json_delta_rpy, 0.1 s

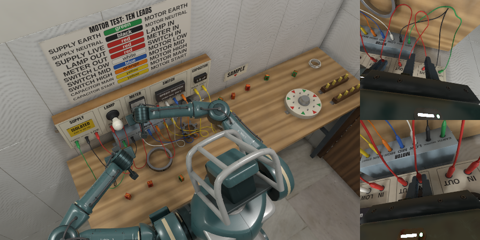R 605 98 194, 56 0 -83, 0 100 -1, 11. L 450 248 217, 58 0 -81, 1 100 1, 26. Base. Camera -159 280 1288, 49 -27 -83, -49 -87 -1

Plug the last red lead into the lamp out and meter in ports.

{"right": {"grip": 0.24}, "left": {"position": {"x": -1.5, "y": 1.5, "z": 0.5}}}
